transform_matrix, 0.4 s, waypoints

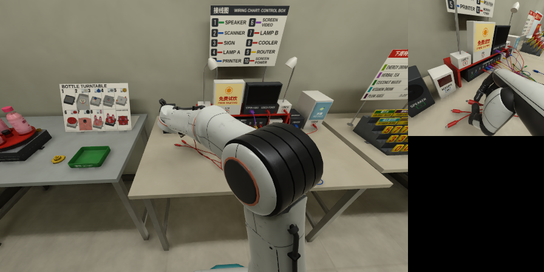R 715 201 124, 45 26 -85, 49 -87 0, 0, tips 24 52 155, 26 78 157, 9 64 89, -14 61 79, -31 59 72. Base. Head -3 37. Camera 28 153 622, 80 -4 -60, -5 -100 0
matrix: 0.746 0.489 0.452 0.715 0.417 -0.872 0.256 0.201 0.519 -0.003 -0.855 0.124; gripper: 0.000; thumb: 0.024 0.052 0.155; index: 0.026 0.078 0.157; middle: 0.009 0.064 0.089; ring: -0.014 0.061 0.079; little: -0.031 0.059 0.072
base: 0.000 0.000 0.000
head: -0.051 0.644

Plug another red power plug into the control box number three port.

matrix: 0.809 0.335 0.483 0.672 0.288 -0.942 0.172 0.150 0.512 0.000 -0.859 0.148; gripper: 0.001; thumb: 0.026 0.064 0.149; index: 0.028 0.066 0.151; ring: -0.015 0.061 0.079
